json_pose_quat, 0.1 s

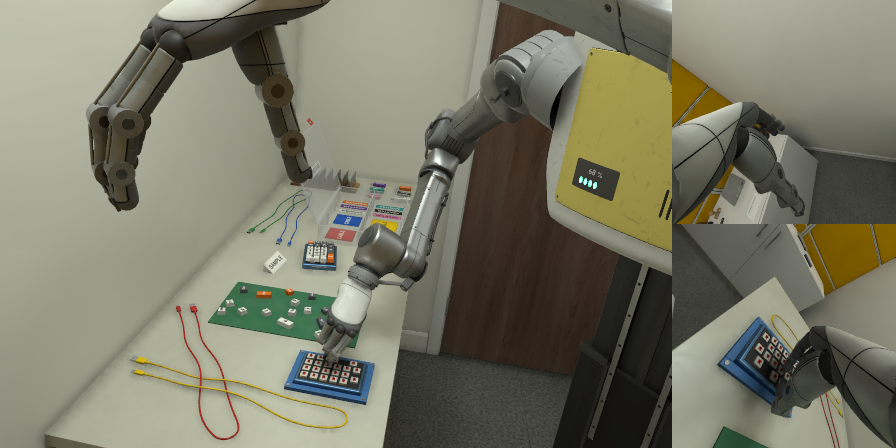R 313 -383 34, 27 -22 -94, 69 73 2, 10, tips 17 32 122, 18 70 124, 7 47 80, -11 43 72. L 675 35 576, 0 0 -100, -100 0 0, 104, tips 9 10 133, 25 -112 135, 6 -113 135, -11 -113 131. Base. Camera 784 388 697, -47 -79 -39, -87 48 7
{"right": {"position": [0.313, -0.383, 0.034], "rotation": [0.169, 0.367, 0.913, -0.055], "gripper": 0.010, "thumb": [0.017, 0.032, 0.122], "index": [0.018, 0.070, 0.124], "middle": [0.007, 0.047, 0.080], "ring": [-0.011, 0.043, 0.072]}, "left": {"position": [0.675, 0.035, 0.576], "rotation": [0.000, 0.707, -0.707, -0.002], "gripper": 0.104, "thumb": [0.009, 0.010, 0.133], "index": [0.025, -0.112, 0.135], "middle": [0.006, -0.113, 0.135], "ring": [-0.011, -0.113, 0.131]}, "base": [0.000, 0.000, 0.000]}

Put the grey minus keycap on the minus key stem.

{"right": {"position": [0.315, -0.384, 0.031], "gripper": 0.003, "thumb": [0.018, 0.036, 0.122], "index": [0.019, 0.064, 0.123], "middle": [0.006, 0.047, 0.080]}, "left": {"position": [0.674, 0.035, 0.576]}}
